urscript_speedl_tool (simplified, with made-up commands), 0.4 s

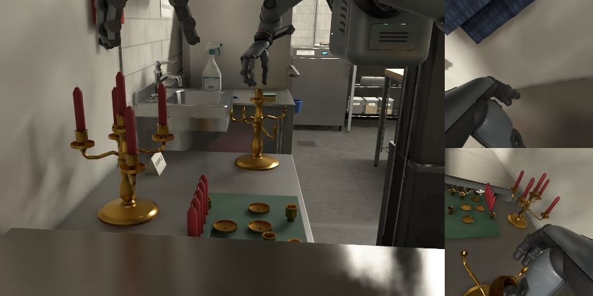R 120 186 1352, 11 99 -13, -74 -1 -67, 42, tips 17 18 123, 26 76 124, 6 76 124, -13 40 66. L -93 18 555, 0 100 0, 86 0 51, 96, tips 17 13 122, 29 -106 123, 6 -107 125, -18 -107 121. Base. Camera 1280, 0 30 95, 100 -1 0

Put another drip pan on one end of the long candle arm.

right: speedl(in_tool([0.047, 0.137, -0.003, 0.11, -0.07, -0.69]), a=5)
right: rq_move(77)
right: set_thumb([0.000, -0.021, 0.001])
right: set_index([0.002, 0.021, 0.001])
right: set_middle([0.000, 0.022, 0.002])
right: set_ring([0.000, 0.000, 0.000])
left: speedl(in_tool([0.000, 0.000, 0.000, 0.00, 0.00, 0.00]), a=5)
left: rq_move(0)
left: set_thumb([0.000, 0.000, 0.000])
left: set_index([0.000, 0.000, 0.000])
left: set_middle([0.000, 0.000, 0.000])
left: set_ring([0.000, 0.000, 0.000])
set_base([0.000, 0.000, 0.000])
